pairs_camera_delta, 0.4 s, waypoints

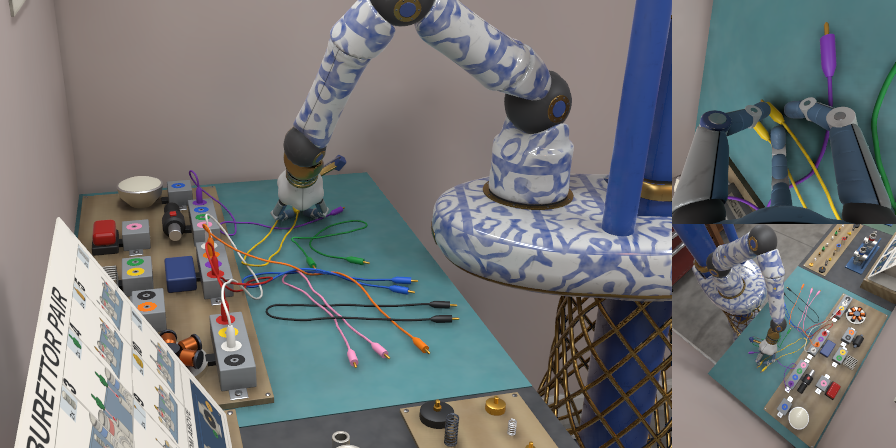R -76 -22 1645, -9 45 89, 10 89 -44, 24, tips 0 -26 147, 18 -1 141, -15 1 140. Base. Camera 1476, 1 -91 -41

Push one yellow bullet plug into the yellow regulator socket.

position x=+0 y=+5 z=+6 rotation rx=+0.0 ry=+0.1 rz=-0.1 grip=+20 thumb thumb_x=+0 thumb_y=+0 thumb_z=+0 index index_x=+4 index_y=+20 index_z=+7 middle middle_x=-12 middle_y=+22 middle_z=+7 | base forward=+1 left=+0 turn_left=-0.1
